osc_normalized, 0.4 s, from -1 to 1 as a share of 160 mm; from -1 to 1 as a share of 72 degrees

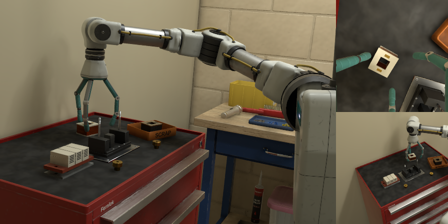R 669 -346 40, -1 0 -100, -91 41 1, 105, tips 0 -59 199, 51 29 199, -51 30 199. Base. Camera 154 866 392, 22 -95 -22, -97 -24 7

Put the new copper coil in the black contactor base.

[-0.003, -0.002, -0.054, 0.000, 0.000, 0.000, -0.21, 0.000, 0.000, 0.000, 0.000, 0.000, 0.000, 0.000, 0.000, 0.000, 0.000, 0.000, 0.000]
